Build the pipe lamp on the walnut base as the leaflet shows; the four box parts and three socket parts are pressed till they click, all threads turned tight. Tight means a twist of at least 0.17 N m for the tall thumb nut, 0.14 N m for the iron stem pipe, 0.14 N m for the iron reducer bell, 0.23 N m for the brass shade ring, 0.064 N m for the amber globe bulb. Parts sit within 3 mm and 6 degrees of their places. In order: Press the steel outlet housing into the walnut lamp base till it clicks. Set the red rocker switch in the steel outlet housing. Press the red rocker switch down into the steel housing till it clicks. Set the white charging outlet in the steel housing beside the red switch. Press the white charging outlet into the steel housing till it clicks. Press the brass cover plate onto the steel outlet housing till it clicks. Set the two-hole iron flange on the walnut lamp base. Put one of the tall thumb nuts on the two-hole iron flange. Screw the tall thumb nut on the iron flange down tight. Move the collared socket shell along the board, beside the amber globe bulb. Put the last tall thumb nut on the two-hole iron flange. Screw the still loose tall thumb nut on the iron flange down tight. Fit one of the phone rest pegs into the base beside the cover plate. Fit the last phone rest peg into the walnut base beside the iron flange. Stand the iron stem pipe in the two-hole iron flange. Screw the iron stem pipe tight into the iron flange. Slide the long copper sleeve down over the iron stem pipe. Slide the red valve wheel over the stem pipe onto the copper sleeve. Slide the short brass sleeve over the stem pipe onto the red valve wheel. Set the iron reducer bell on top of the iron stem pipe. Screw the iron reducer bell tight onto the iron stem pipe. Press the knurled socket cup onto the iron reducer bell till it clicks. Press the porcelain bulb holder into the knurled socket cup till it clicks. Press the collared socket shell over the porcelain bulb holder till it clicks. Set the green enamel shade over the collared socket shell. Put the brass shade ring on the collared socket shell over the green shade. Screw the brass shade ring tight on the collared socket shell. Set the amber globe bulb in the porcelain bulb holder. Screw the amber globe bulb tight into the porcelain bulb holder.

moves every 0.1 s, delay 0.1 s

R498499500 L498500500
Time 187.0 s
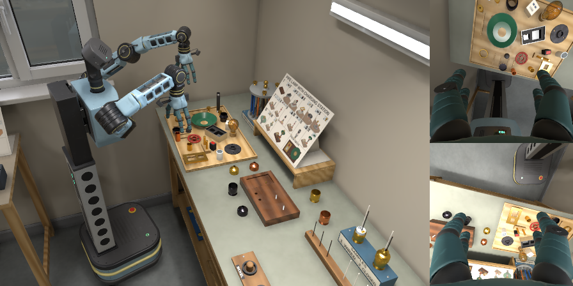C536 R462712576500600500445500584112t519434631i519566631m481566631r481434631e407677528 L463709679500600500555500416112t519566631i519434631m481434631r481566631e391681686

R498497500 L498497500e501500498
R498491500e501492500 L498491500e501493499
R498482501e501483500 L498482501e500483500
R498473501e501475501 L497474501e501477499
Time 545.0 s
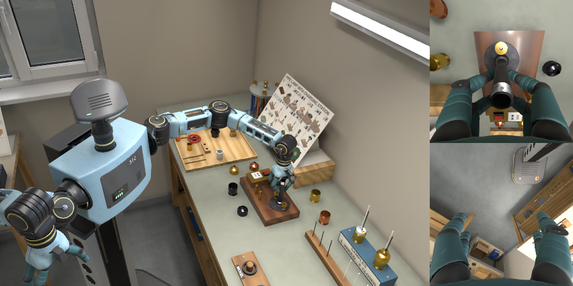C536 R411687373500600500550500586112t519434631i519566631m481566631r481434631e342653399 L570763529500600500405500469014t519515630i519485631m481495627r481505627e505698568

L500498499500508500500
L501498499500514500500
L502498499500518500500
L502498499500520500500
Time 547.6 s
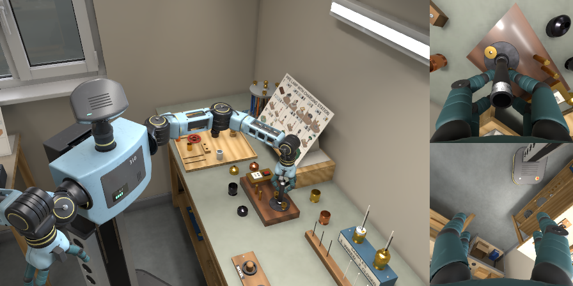C536 R411687373500600500550500586112t519434631i519566631m481566631r481434631e342653399 L574763529501600500408500539014t519515630i519485631m481495627r481506627e507699565

L496498499500488500500t500502500i500498500m500498500r500502500
L494499500499474500500t500503500i500496500m500496500r500503500
L492499500499460500500
L490499500500446500500r500502500
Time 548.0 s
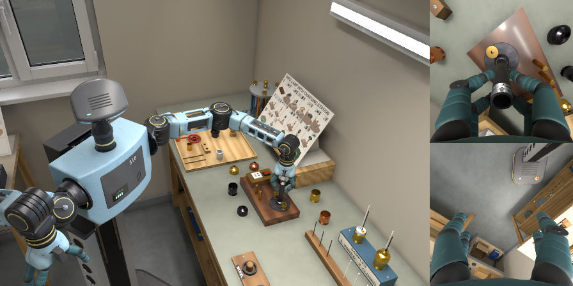C536 R411687373500600500550500586112t519434631i519566631m481566631r481434631e342653399 L572762528501600500401501516021t518519630i519482631m481492627r481508627e506699566

L488499499500438500500m500496501r500504501
L488500498500433500500i500499500m500493502r500507502e497497506
L489500496499432500500t500501501m500491503r500509503
L490499493499431500500i500499500m500492503r500508503
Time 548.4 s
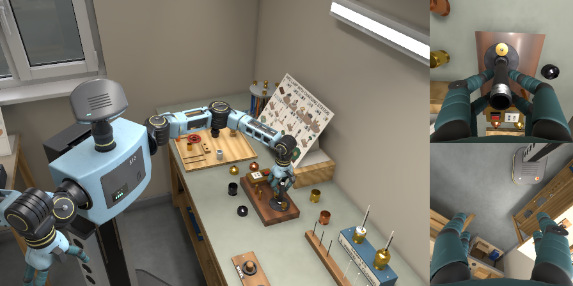C536 R411687373500600500550500586112t519434631i519566631m481566631r481434631e342653399 L569762527501600500416501447023t518519630i519480631m481486629r481514629e505698569

L492499492500431500500t500501501m500494502
L494499491500431500500r500503501
L496499491500435500500m500498501r500502500
L497500492500445500500
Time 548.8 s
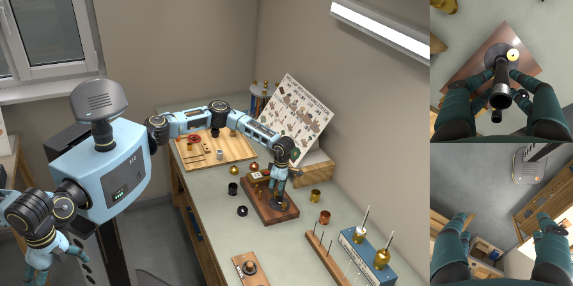C536 R411687373500600500550500586112t519434631i519566631m481566631r481434631e342653399 L567762525500600500478500402024t518520631i519480631m481481631r481519631e505698569

L498500493500459500500r500501500
L499499496500476500500
L499499498
hold
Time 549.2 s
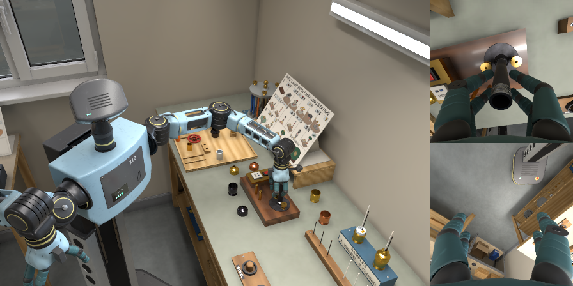C536 R411687373500600500550500586112t519434631i519566631m481566631r481434631e342653399 L567762523500600500513500401024t518520631i519480631m481480631r481520631e505699568

hold
hold
Lt500495500i500504500m500505500r500496500
L499499501500501500500
L498499500t500495500i500504500m500505500r500496500
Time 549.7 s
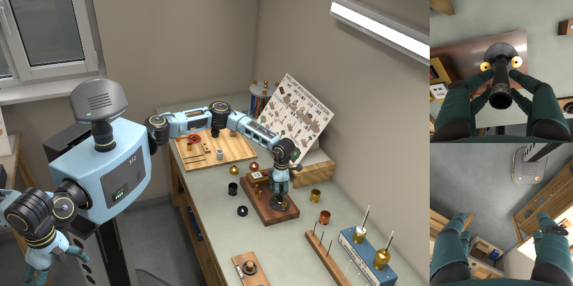C536 R411687373500600500550500586112t519434631i519566631m481566631r481434631e342653399 L567762523500600500514500401019t518517631i519482631m481483631r481518631e505699568

L498499501500502500500i500502500m500505500r500496500
Lt500500499i500499500r500496501
L499499501500502500500t500497499i500503499m500502499r500499500
L499499501500502500500t500491497i500512496m500509496r500491496
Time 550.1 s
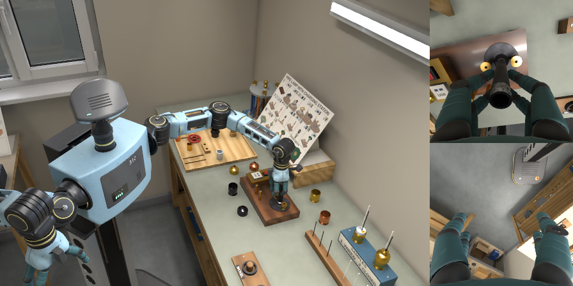C536 R411687373500600500550500586112t519434631i519566631m481566631r481434631e342653399 L567762523500600500513500401018t518516631i519482631m481487631r481514631e505699568

L499499501500503500500t500486495i500520492m500517492r500484492
L499499501500504500500t500484493i500523490m500519490r500481490
Lm500514493r500487493
Li500523490r500488494
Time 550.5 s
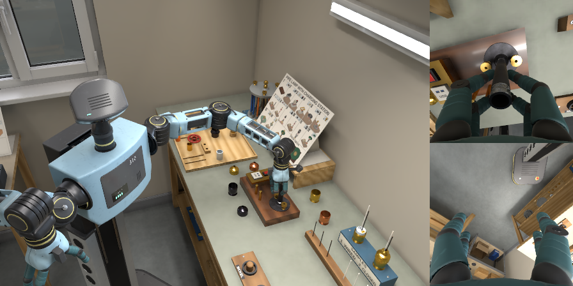C536 R411687373500600500550500586112t519434631i519566631m481566631r481434631e342653399 L567762523500600500509500400014t518514631i519484631m481495627r481506627e505699568

Lt500485494
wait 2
L499499501499502499500t500480491i500529485m500518489r500482490
L499499502499508499500t500478489i500532482m500521487r500479487
L499499503500514500500
L499499504500518500500r500479487
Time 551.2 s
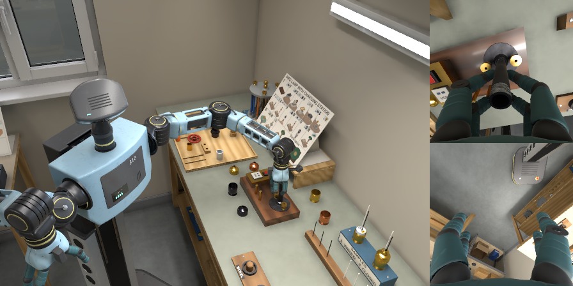C536 R411687373500600500550500586112t519434631i519566631m481566631r481434631e342653399 L567762523500600500504500400014t519514631i519484631m481496627r481506627e505699568

L499499504500520500500
L499499504500520500500
L499499504500520500500
L500499504500520500500e499496501
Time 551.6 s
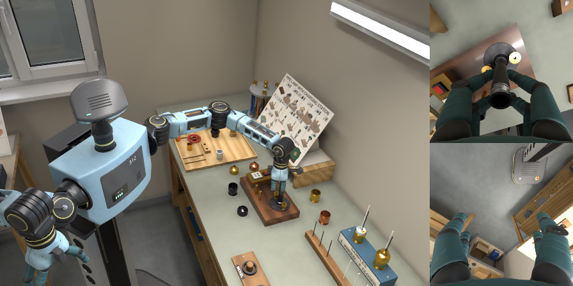C536 R411687373500600500550500586112t519434631i519566631m481566631r481434631e342653399 L567762524500600500484500401013t519514630i519484631m481496627r481506627e505699569

L500499504500518500500
hold
hold
hold
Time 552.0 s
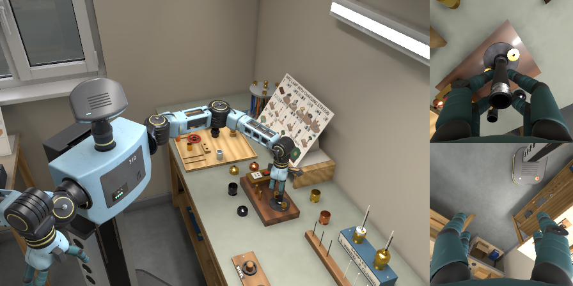C536 R411687373500600500550500586112t519434631i519566631m481566631r481434631e342652399 L567762525500600500464500407013t519514630i519484631m481496627r481506627e505698569

hold
hold
Le501505499
L499499500e500512499
Le498519500
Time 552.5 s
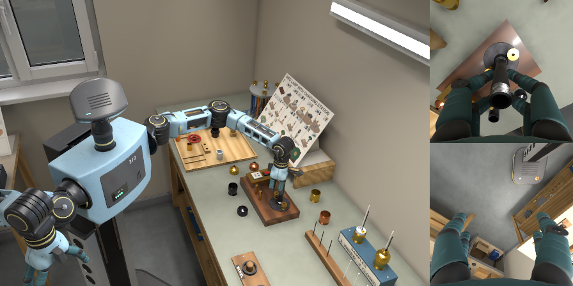C536 R411687373500600500550500586112t519434631i519566631m481566631r481434631e342653399 L567762525500600500464500407013t519514630i519484631m481496627r481506627e505699569

Le497523499
Le497524498
L499499500500501499500e497525497
Le497526495
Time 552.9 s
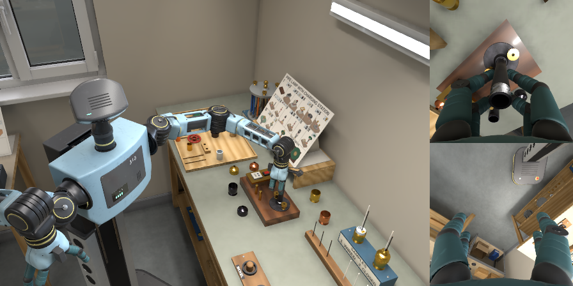C536 R411687373500600500550500586112t519434631i519566631m481566631r481434631e342653399 L567762525500600500464500407013t519514630i519484631m481496627r481506627e504707568

Li501532481e497528493
Li501532482e496530490
Li501532482e496531487
Li501532482e496533483
